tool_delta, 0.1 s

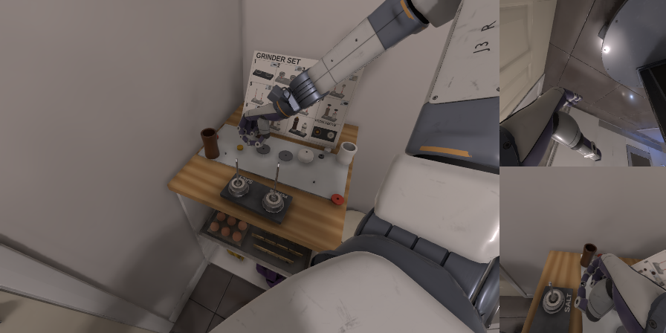R -4 392 454, -29 91 -31, -72 1 69, 2, tips 17 34 107, 19 57 108, 7 43 68, -10 41 60, -21 41 54. L -213 829 -155, 57 21 -80, 48 -87 12, 96, tips 15 12 123, 21 -106 124, 4 -106 125, -13 -107 122, -28 -104 102. Base. Head -37 47. Camera 1412, 0 73 68, 100 0 0

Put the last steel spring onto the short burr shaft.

R542490507508501481499t501503499i500497499m500500500r500500500l500500500 L500500500 B500500500
